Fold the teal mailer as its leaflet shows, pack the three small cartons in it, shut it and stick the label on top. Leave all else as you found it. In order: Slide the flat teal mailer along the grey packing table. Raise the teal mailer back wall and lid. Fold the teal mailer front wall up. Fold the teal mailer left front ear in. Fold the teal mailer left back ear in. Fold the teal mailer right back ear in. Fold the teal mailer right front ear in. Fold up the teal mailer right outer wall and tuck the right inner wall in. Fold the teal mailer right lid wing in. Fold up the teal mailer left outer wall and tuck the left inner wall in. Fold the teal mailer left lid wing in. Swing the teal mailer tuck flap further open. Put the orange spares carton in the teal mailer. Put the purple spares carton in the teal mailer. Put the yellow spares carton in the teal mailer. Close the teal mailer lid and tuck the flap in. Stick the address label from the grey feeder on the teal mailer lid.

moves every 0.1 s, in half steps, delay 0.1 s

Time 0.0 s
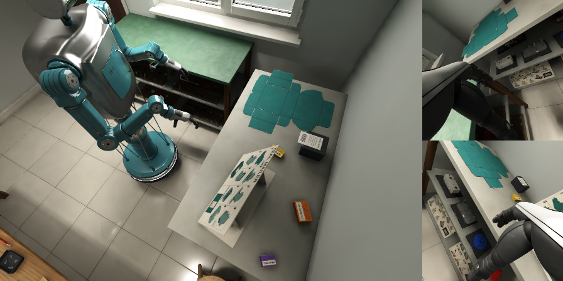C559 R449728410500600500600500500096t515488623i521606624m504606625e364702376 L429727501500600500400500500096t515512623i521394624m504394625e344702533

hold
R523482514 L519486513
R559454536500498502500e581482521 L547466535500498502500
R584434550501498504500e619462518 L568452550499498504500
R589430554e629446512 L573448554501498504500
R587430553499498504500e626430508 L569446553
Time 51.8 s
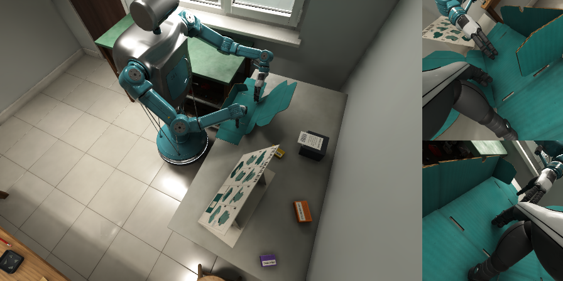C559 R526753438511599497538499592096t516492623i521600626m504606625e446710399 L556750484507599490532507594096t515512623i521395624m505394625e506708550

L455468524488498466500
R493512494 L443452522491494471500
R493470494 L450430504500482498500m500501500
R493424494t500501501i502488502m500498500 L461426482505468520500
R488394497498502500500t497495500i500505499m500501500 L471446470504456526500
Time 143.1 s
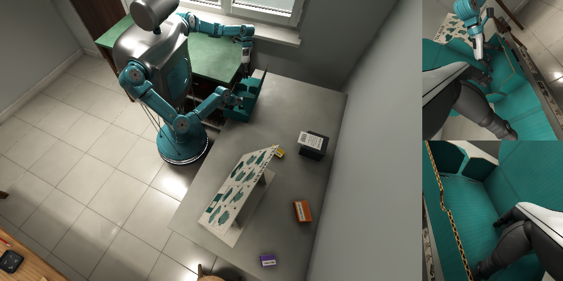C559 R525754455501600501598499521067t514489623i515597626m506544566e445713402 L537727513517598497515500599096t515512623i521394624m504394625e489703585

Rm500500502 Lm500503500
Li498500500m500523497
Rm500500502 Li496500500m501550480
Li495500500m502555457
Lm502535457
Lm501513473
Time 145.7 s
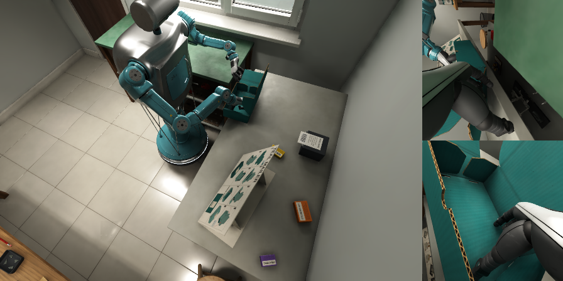C559 R525754455501600500598499520066t515490624i514600625m506544569e446713402 L536751525569567474537496593053t515499624i517407625m506456574e451715590

Rt500507502i501496501m500500497 L525438500492502541500
Rt501505501i502497501 L526446496495504544500
Rt501504501i502498500m500500501 L525452492497506545500
Ri502499500 L521460483499506545500
Rt500504501i501500500m500500503 L517470473501508546500
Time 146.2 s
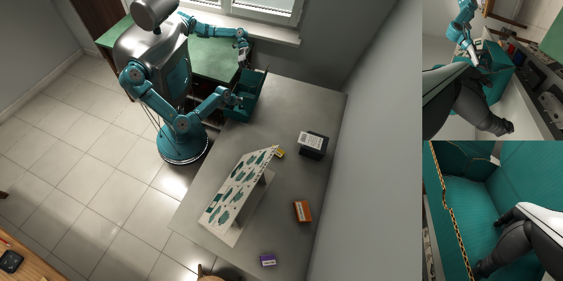C559 R525754455501600500598499520066t515490624i514599626m506544565e446712402 L540735524540585467538517591053t515499624i515407625m506456574e472706593

Ri501501500m500500503 L514478469503510544500
Rt500504501m500500503 L515480465502510542500
Rt500503501i501501500 L512482453502510542500
Rm500500502 L509488440502512542500i500499500
Ri502501500m500500502 L506492454503508528500
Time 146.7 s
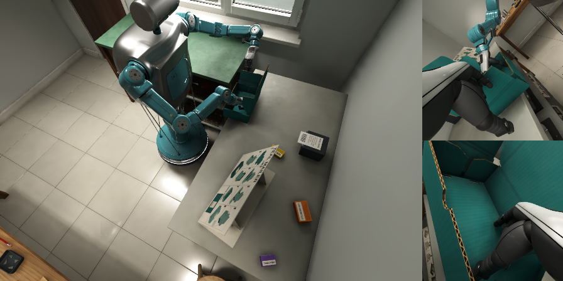C559 R525754455501600500598499520067t515490624i513600625m506544570e446712402 L542729515500594467536531588053t515499624i515407626m506456574e493702583

L504496478501504511500
hold
Ri501500500m500500501 Li500498499
L502502499t500501500
L499508487491500502500i500497499
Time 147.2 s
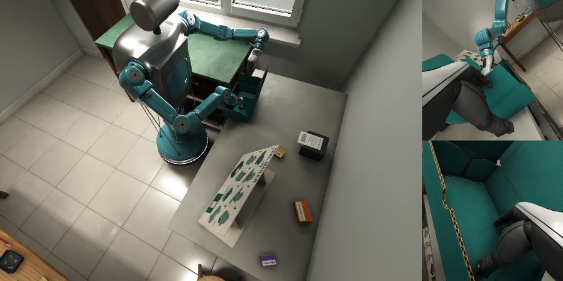C559 R525754455501600500598499520067t515490624i514601625m506544572e446712402 L542728509487594468535534587053t515499624i515407625m506456574e499702575

L494514474482500508500i500497500
L492520465475500510500
L491522463475500510500t500499500i500499500
Ri502500500 L488528458479498509500
L484538450484498506500t500498500i500500499
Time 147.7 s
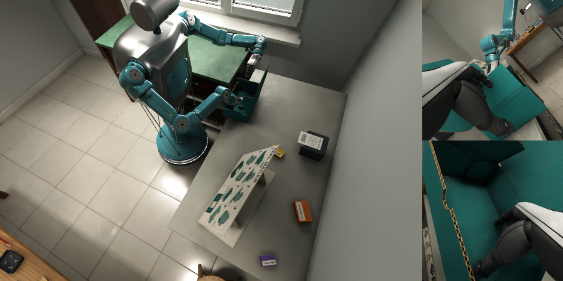C559 R525754455501600500598499520067t514490624i513601625m506544572e446712402 L540731501481585452532552579053t515500624i515407625m506456574e497708571

L486536457493500502500t500497500i500502500
Rm500500501 L490528473505500497500t500490501i500509501m500500498
L494522482512500495500t501481500i501518500m500500497
L496520484514500495500t501476499i501523499m500500497
L499518489516500496500t501475496i502526496m500500497
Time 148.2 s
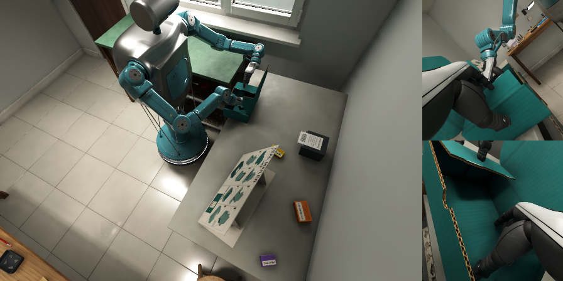C559 R525754455501600500598499520067t515490624i514601625m506544573e446712402 L536738493481585451532552579034t516486625i515418626m506456572e495713566

L500514494518500494500t499506500i499497500m500500503
L498512491518500492500t499510500i499489500
L499512489517500492500t499508500i498489501m500500502
L500512494518500492500t500503500i499494500m500500501
L500510498523500491500t500497500
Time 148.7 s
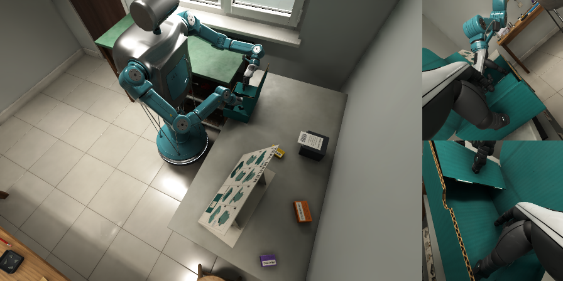C559 R525754455501600500598499520067t515490624i514601625m506544573e446712402 L536742491487593465535537586035t515487624i515419625m506456574e496712567

L500510498525500490500t501495500i501503500
L501510496525500490500t501491500i502509500m500500499
L502510499525500490500i501508500m500500497
L502510500525500490500i501507500
L502510500525500492500t500495499i501507499
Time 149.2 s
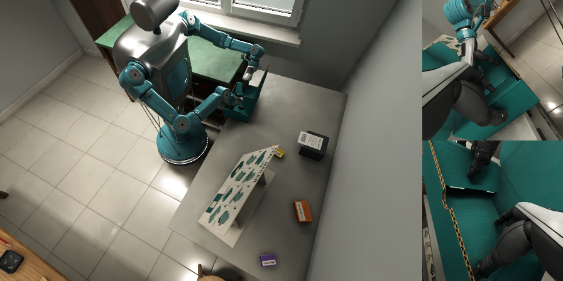C559 R525754455501600500598499520067t515490624i514601625m506544573e446712402 L536744492496599487537513592026t516480624i515422625m506456572e499709566

L502510500525500492500i501508499
L502512500525500492500t500496499
L502510500523500491500m500500499
L502510500523500491500t500497500i500506500
L501510502523500491500
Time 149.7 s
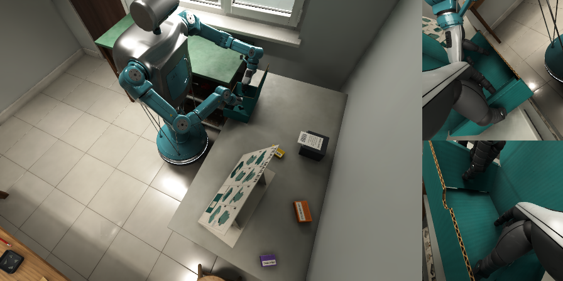C559 R525754455501600500598499520067t515490624i514601625m506544573e446712402 L536746492504599509537490592019t516475623i516427625m506456571e503707563

L503510503516500494500t499497500i500505500
L503508505t500497500i501505500
L503506505502500499500t500497500i501505500
Lt500497500
Lt500497499i500506499
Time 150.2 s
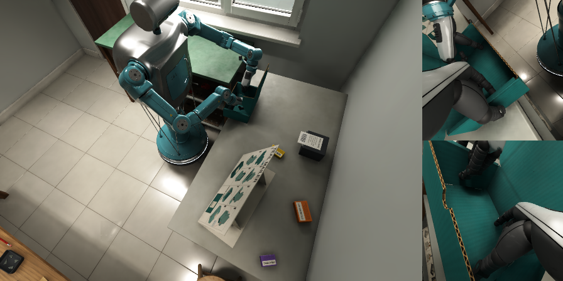C559 R525754455501600500598499520067t515490624i514601625m506544573e446712402 L537747493508598519536479591012t516471624i516431625m506456570e504706562

Lt500497500
R502502500500500500500 L502502500
Lt500496500i501506499
Lt500495499i501508499
Lt500493498i501509498
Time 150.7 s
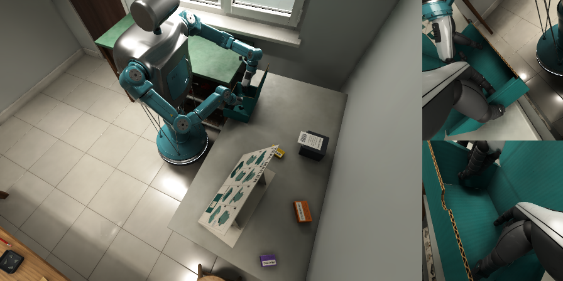C559 R525754455501600500598499520067t515490624i515601625m506544573e446712402 L537747494508598519536479591010t516469624i516433625m506456570e504706562

Lt500492498i501510498m500500499
Lt500491497i501511497
R495514497 L500502502t500490497i501512497
R493524494500500502500 L500504502t501489497i502513497m500500499
R493526494 L500504502t501488496i502514496
R493526494 Lt501487496i502515496m500500499
Lt501486496i502516496
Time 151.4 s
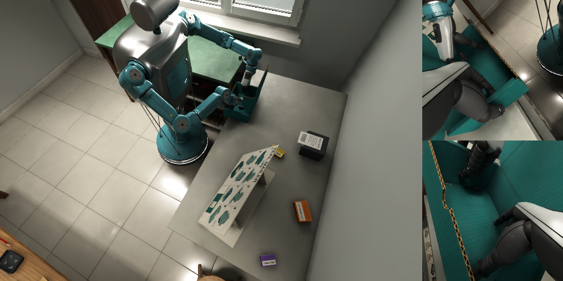C559 R525754455501600501598499520067t515491624i515602625m506544573e446712402 L536747494508598519536480591009t515469624i515434625m506456568e504706562

Lt502485495i503516495m500500499
Lt502484495i503517495
Lt502482494i503517494m500499499
Lt501486496i502513496
Lt500495499i500504499m500501500
Lt500501500i500499500m500501501
L500506498504500501500
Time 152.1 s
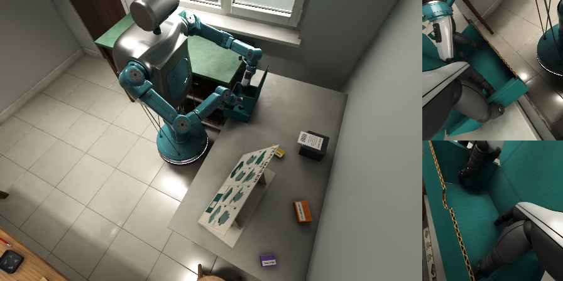C559 R525754455500600501598499520067t515491624i515602625m506544573e446712402 L536747494508598519536480591009t515469624i515434625m506456567e504706562

L499508496504500499500
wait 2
Li500501500
Lt501497499
Lt501496500i501503500m500500506
L502504500t502484496i502515496m500500504
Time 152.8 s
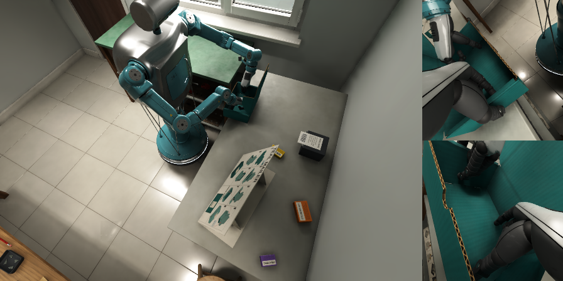C559 R525754455500600501598499520067t515491624i515602624m506544573e446712402 L536748494509597521536478591011t515471624i515433625m506457568e504706561

L503504503t503473490i504525490m500499500
Lt503470488i504528488m500500497
Li504529488m500500497
Lm500500497
Lt502471488i499525489m500500497
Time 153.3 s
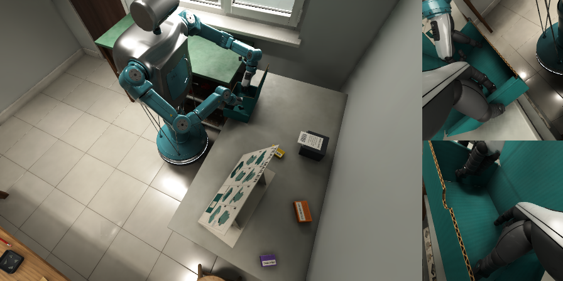C559 R525754455500600501598499520067t515491624i515602625m506544573e446712402 L537748494509598520536478591005t517467624i521440624m506456568e504706562

Lt502471487i499521490m500500497
Li499516492m500500497
Lt503472487i498512494m500500497
Lm500500497
hold
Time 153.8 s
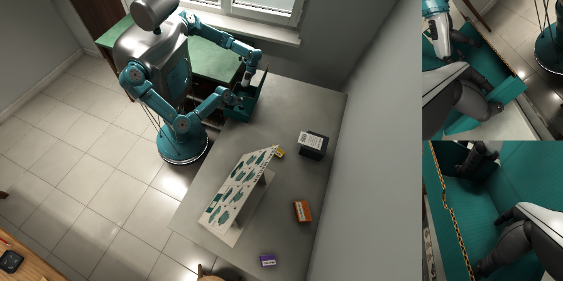C559 R525754455500600501598499520067t514491624i515602624m506544573e446712402 L537748494509597522536476590000t515465623i518447622m506453566e504706561

L500502498498500501500t505472487
Lt505477490i502510496
L502506499493500502500t504481493i501505498
L504510501491500504500t504484494i500502499
L503514503489500503500t504486495i499500500
L503518503489498503500t504488496i500498501
Lt503489496i499497501
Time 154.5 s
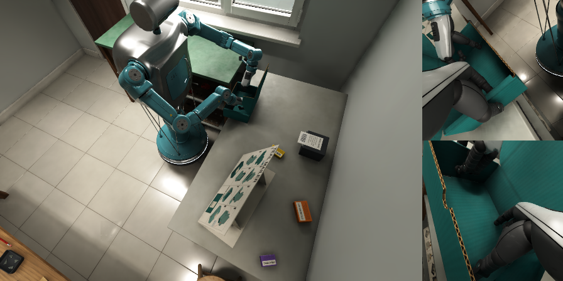C559 R525754455500600501598500520067t515491624i515603624m506544573e446712402 L536748494508598518537481591002t515466623i517446622m506452565e504706562

Lt502489497i499496501
L503514505t500490497i500501499
Lt500490498i500501500
Lt500490498
hold
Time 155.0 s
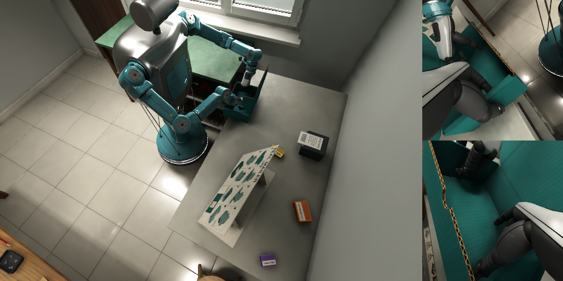C559 R525754455500600501598500520067t515491624i515603624m506544573e446712402 L536749494507598516537483591005t516468623i517445622m506452563e503707563

Lt500491497
R502502500500500500500 L502502500500500500500
Lm500502500
Lt501491498
L502502500i500499500
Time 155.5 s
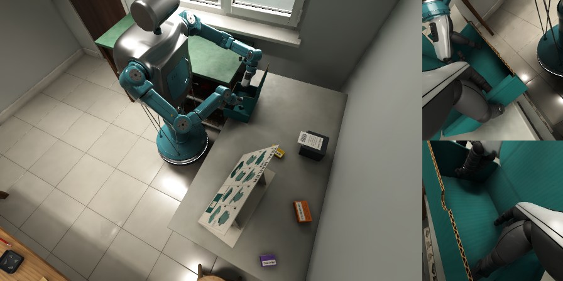C559 R525754455500600501598500520066t515491624i515602625m506544573e446712402 L536749494508598517537481591005t515468623i516445623m506453563e503707563

hold
Lt501488497i501502499
R500506498 L502504500
R497516497 L503510505495498503500i500502500
R493526494 L504514507492498506500
R493526494498500501500
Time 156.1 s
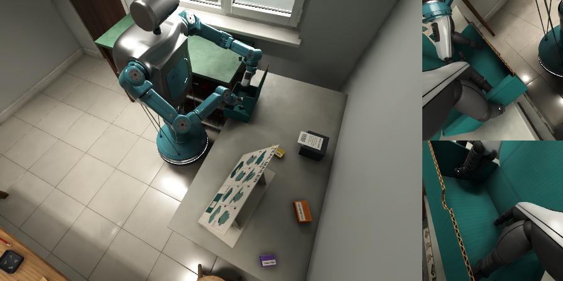C559 R525754455501600501598499520067t514491624i515602625m506544573e446712402 L536749494507599515537483592004t516468624i517446622m506452563e503707563

hold
hold
L502512500504500499500m500502500
L500510498511498499500t500493498i499496501m500501501
L501508496506498500500t500502500i499489502m500502505
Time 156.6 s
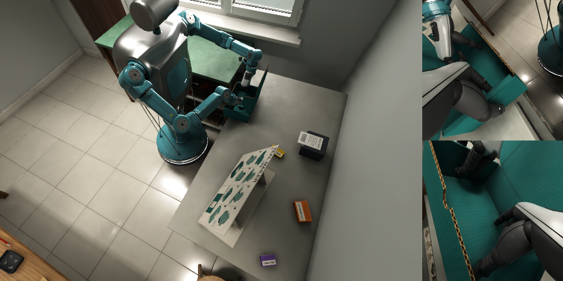C559 R525754455500600500598500521067t515491624i515602624m506544573e446712402 L536749494508598518537480591004t516468624i517446623m506452563e503707563

Lt500508501i499485503m500503507
Lt500509501i499488502m500502507
L500502498
Lt500503500
Lm500500502
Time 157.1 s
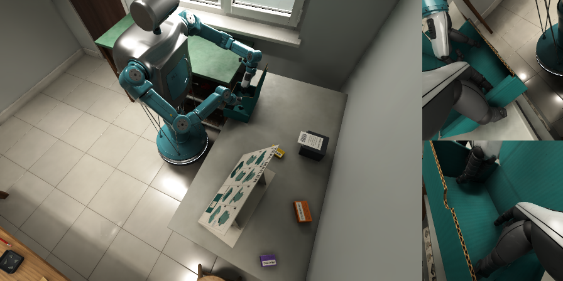C559 R525754455500600500598500521067t514491624i515602625m506544573e446712402 L536750494508598519536479591019t515476625i515430626m506455571e504707562

hold
R493526494
L502498500m500501501
L502480500
L502458500m500501501
L503444505488500505500
L506440510475500510500t500498500i500502500
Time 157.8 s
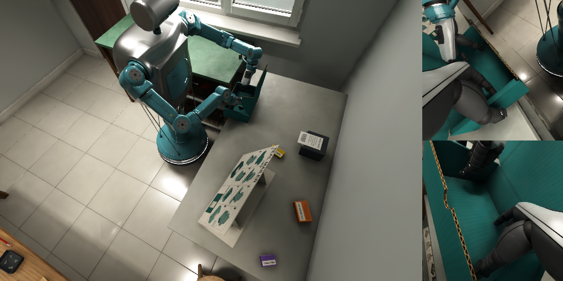C559 R525754455500600500598500521067t515491624i515602624m506544573e446712402 L536744494507598518536480591018t515476625i515430626m506456574e505705562

L508444517467500514500t500494499i500505499m500500499
L512454519463500515500t500499500i500501500m500500501
L518480527461500517500m500500501
L521504532463500515500t500502500m500500501
L515520520477500511500
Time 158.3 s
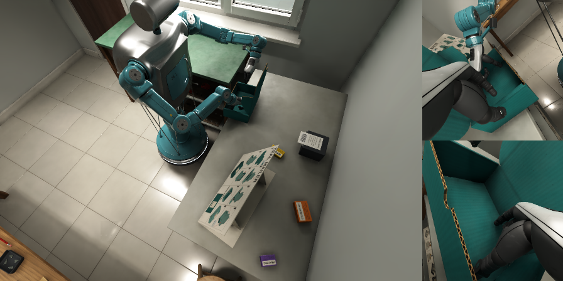C559 R525754455500600500598500521067t514491624i515602624m506544573e446712402 L539733498494599486536515592015t515474624i516431626m506457574e502704570

L507524506
L502524499
L500524498
L500518500
Li499501500
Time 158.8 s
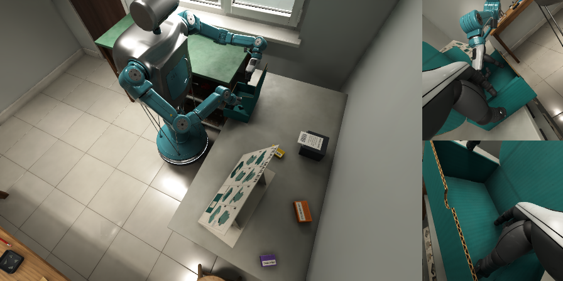C559 R525754455500600500598500520067t514492624i515603624m506544573e446712402 L540737500492597478536524590016t515475624i516431625m506457574e499706571

hold
hold
L502500500t500501500i500499500
L505484505t500504500i500497500
L523476533502496499500t500509500i500490500
L543474565500490500500t500514500i500486500
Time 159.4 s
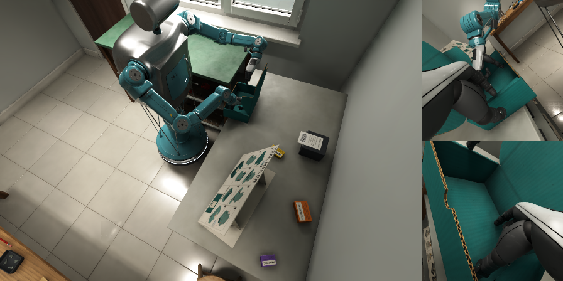C559 R525754455500600500598500521067t514491624i515602624m506544573e446712402 L540736500491597479536523590018t515476624i515430625m506457574e500705571

L559482575496486501500t500517500i500484500
L568490565489482503500t500518500i500483500
L584504544478476507500t500518500i500483500
L593516524469472509500t500515500i500484499
L586514501476474504500t500513499i500489498
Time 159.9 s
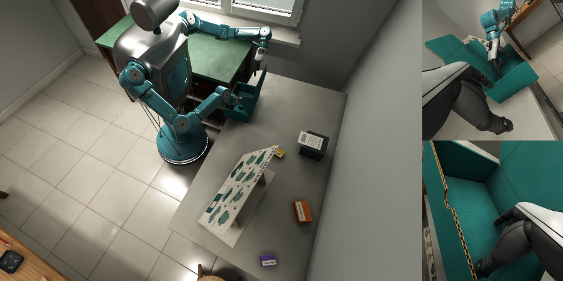C559 R525754455500600500598500521067t514491624i515603624m506544573e446712402 L556732516493595469522532592054t515500624i515405626m506457574e502701573

L572506483492478500500
L553502464500480498500
L531502450502482500500
L509502449502496500500
L491502456500510498500
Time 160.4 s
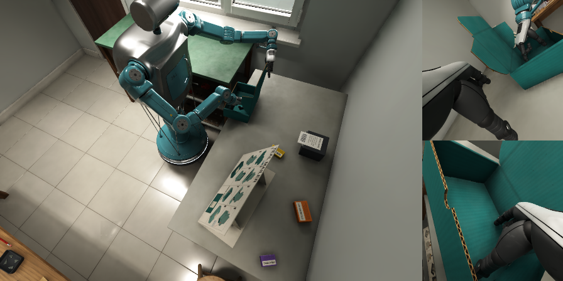C559 R525754455500600500598500521067t514491624i515602624m506544573e446712402 L572733510498591458502542591072t515512623i515394624m506457574e508700563

L470502482502512499500
L452502508504508499500
L445502521506504500500
L444504517510500501500i501500500
L443502506514492502500e456506561
